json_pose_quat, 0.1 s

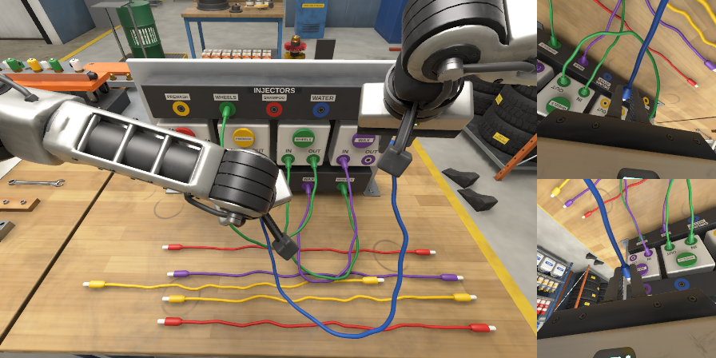R 421 -194 321, 42 -26 -87, 28 95 -15, 13. L 403 24 190, 52 0 -85, -30 93 -19, 13. Base. Head 0 46. Camera 120 0 554, 70 0 -72, 0 -100 0
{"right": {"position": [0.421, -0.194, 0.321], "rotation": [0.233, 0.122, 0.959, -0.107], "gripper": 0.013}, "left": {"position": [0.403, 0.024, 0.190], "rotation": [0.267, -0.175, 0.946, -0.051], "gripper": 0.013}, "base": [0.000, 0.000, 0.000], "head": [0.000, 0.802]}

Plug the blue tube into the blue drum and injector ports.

{"right": {"position": [0.449, -0.166, 0.323], "rotation": [0.253, 0.070, 0.962, -0.070], "gripper": 0.000}, "left": {"position": [0.441, 0.015, 0.149], "rotation": [0.273, -0.130, 0.948, -0.102], "gripper": 0.000}}
